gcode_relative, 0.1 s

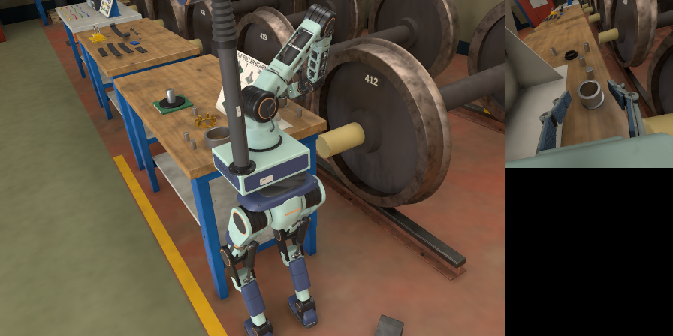R 490 -388 914, 87 1 -49, 1 -100 1, 85. Base. Camera -1103 591 1730, 75 -36 -55, -49 -87 -9

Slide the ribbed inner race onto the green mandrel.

G91 G1 X5.3 Y0.8 Z-7.1
